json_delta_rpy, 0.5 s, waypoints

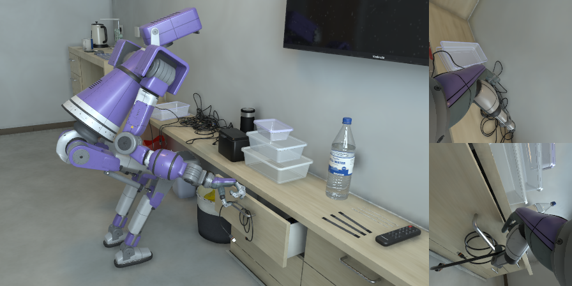R 313 -510 428, 26 -60 -75, 93 -6 37, 23, tips 17 19 106, 17 71 108, 7 43 74, -10 40 66. L 439 399 775, 78 -59 -23, -48 -79 38, 96, tips 15 12 123, 21 -106 124, 4 -106 125, -13 -107 122. Camera -477 -1629 1145, 49 81 -32, 86 -51 2

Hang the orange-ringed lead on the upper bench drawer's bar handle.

{"right": {"position": {"x": -5.2, "y": 3.1, "z": -4.0}, "rotation": {"roll": 0.9, "pitch": 1.6, "yaw": -1.7}, "grip": 0.27, "thumb": {"thumb_x": -0.6, "thumb_y": -1.4, "thumb_z": -0.4}, "index": {"index_x": -1.0, "index_y": 3.6, "index_z": 0.0}, "middle": {"middle_x": 0.0, "middle_y": -0.1, "middle_z": -0.2}, "ring": {"ring_x": 0.0, "ring_y": -0.1, "ring_z": -0.5}}, "left": {"position": {"x": 0.9, "y": 0.9, "z": 0.4}, "rotation": {"roll": -0.2, "pitch": -0.1, "yaw": -0.5}}}
